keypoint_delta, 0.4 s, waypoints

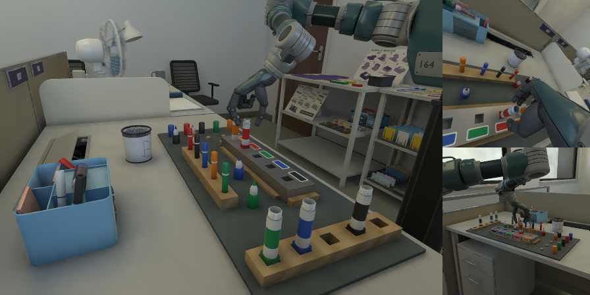R 76 186 677, 2 100 -1, -98 2 19, 36, tips 15 22 124, 24 72 125, 6 73 125, -10 40 66, -22 39 59. Base. Camera 304, 1 36 93, 100 -3 0

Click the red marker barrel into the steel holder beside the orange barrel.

R522476496488502498499499503t500501500i500500500m500498500l500500500 B500500500
